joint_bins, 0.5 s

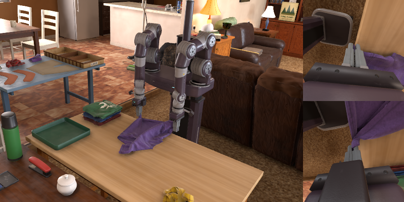R joints -13 -4 95 91 -24 -1 -53, 228 -147 835, -1 1 -100, 100 1 -1, 3. L joints -12 -4 95 91 -16 -1 -61, 231 151 835, 0 -1 -100, 100 1 0, 7. Torso joints 785. Base. Camera 1603 943 1711, -74 -53 -40, -60 80 5

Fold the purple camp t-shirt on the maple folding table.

127 140 116 137 214 120 43 10 127 129 127 130 169 125 88 11 127 128 128 128
